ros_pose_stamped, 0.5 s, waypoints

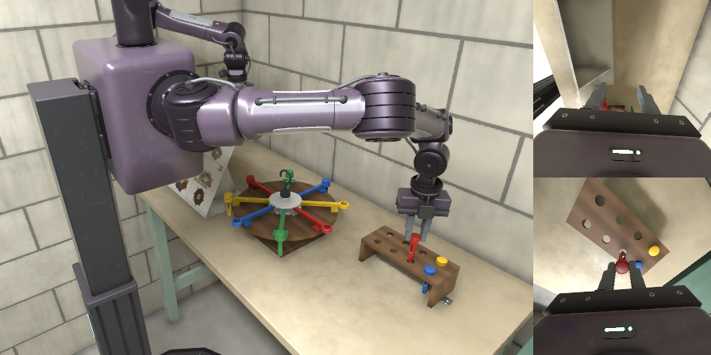R 552 -372 160, 0 0 -100, 75 -66 0, 24. L 473 339 271, 0 0 -100, 100 0 0, 56. Base. Camera -182 -817 743, 49 73 -47, 83 -56 -1
right_pose: {position: {x: 0.5518, y: -0.3723, z: 0.1603}, orientation: {x: -0.912, y: -0.410, z: -0.002, w: 0.002}}
right_gripper: {position: 0.0241}
left_pose: {position: {x: 0.4727, y: 0.3386, z: 0.2714}, orientation: {x: 0.708, y: 0.706, z: 0.000, w: 0.001}}
left_gripper: {position: 0.0564}
base: {forward: 0.0000, left: 0.0000, turn_left: 0.000}

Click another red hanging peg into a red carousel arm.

right_pose: {position: {x: 0.5018, y: -0.2886, z: 0.2128}, orientation: {x: -0.912, y: -0.410, z: 0.000, w: 0.002}}
right_gripper: {position: 0.0000}
left_pose: {position: {x: 0.4727, y: 0.3388, z: 0.2711}, orientation: {x: 0.708, y: 0.706, z: 0.000, w: 0.002}}
base: {forward: -0.0001, left: 0.0000, turn_left: 0.000}
